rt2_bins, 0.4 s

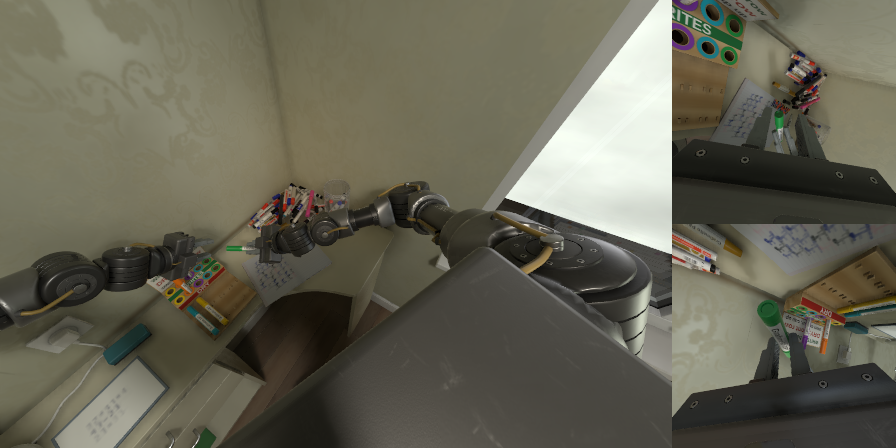R 608 -41 153, 63 59 -51, -78 48 -40, 15. L 635 67 208, 44 -59 -68, 35 -58 73, 34. Base. Camera 115 -43 758, 54 -36 -76, -56 -83 0

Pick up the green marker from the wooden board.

0 141 86 151 114 95 176 255 128 99 137 75 133 113 177 128 128 128
